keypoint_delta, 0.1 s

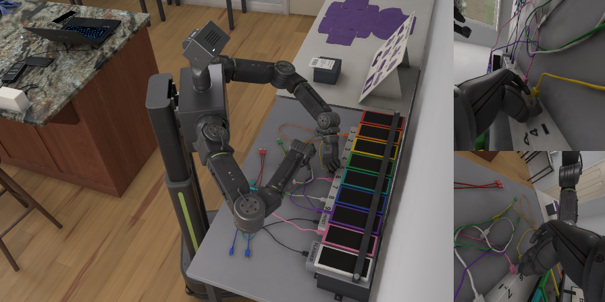R 165 1230 1113, 34 94 2, -4 0 100, 16, tips 14 19 91, 14 59 91, 5 37 62, -8 34 55, -18 33 50. L 283 1344 1165, 43 86 -26, 51 0 86, 5, tips 22 -27 91, 15 -53 92, 5 -37 53, -9 -37 47, -19 -36 43. Base. Camera 1370, -8 71 70, 99 11 0

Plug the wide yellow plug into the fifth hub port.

R500500500500500496499500505t500499500i500500500m500500499r500500500l500500500 L477507503513495513511495499t499506500i499494500m500500502r500501501l500501501 B500500500
